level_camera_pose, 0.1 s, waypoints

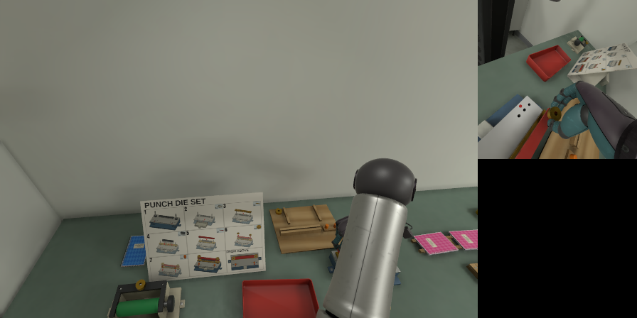R 372 732 444, 0 100 0, -96 0 -28, 22, tips 16 26 124, 24 63 125, 6 63 125, -10 43 56, -22 42 50. Base. Camera 847, 0 61 79, 100 0 0
R593683361500600500404500472022t500500500i500500500m500500500r500500500l500500500 B500500500

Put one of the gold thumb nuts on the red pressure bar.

R593683361499600500404499473007t501514497i499493498m500495497l501498502
